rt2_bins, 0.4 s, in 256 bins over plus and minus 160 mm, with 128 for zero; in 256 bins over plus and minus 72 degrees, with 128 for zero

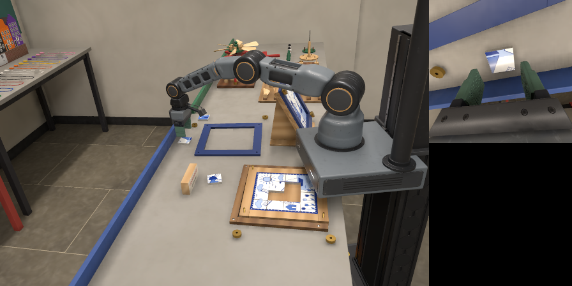R 598 -326 59, 0 -1 -100, 30 95 -1, 62. Base. Camera 459 1056 775, 1 -87 -50, -100 4 -9

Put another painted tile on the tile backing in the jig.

0 128 128 99 128 128 128 87 128 128 128
